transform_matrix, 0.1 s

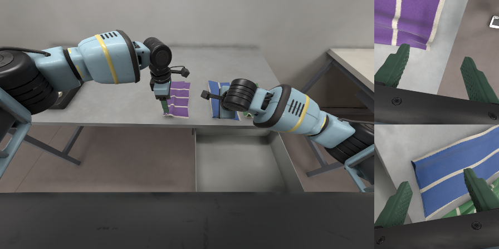R 568 -141 889, 56 1 -83, 83 -2 56, 69. L 579 86 902, -1 -2 -100, -100 1 1, 69. Base. Head 0 55. Camera 183 0 1308, 57 0 -82, 0 -100 0
right matrix: 0.011 0.827 0.563 0.568 1.000 -0.020 0.011 -0.141 0.020 0.563 -0.827 0.889; gripper: 0.069
left matrix: -0.014 -1.000 -0.011 0.579 -1.000 0.014 -0.022 0.086 0.022 0.011 -1.000 0.902; gripper: 0.069
base: 0.000 0.000 0.000
head: -0.001 0.960

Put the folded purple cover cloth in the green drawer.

right matrix: 0.007 0.904 0.426 0.585 0.999 -0.022 0.030 -0.126 0.037 0.426 -0.904 0.889
left matrix: -0.023 -1.000 -0.011 0.594 -0.999 0.023 -0.039 0.072 0.040 0.010 -0.999 0.898
head: 0.000 0.959
